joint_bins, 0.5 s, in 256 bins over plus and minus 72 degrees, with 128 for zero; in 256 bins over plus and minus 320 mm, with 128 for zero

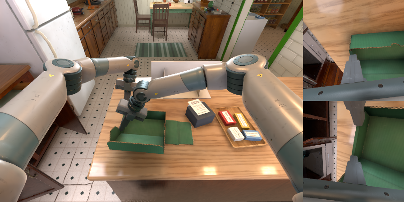R joints 89 5 -111 93 -84 43 83, 521 180 83, -7 46 -89, 0 -89 -46, 0. L joints 85 15 -108 51 -68 103 36, 631 181 89, -53 12 -84, -3 -99 -12, 0. Torso joints 846. Base. Camera 130 3 662, 72 5 -70, 7 -100 0

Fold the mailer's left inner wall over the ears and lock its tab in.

138 140 131 136 140 143 121 0 127 127 128 126 127 127 127 0 128 128 128 128
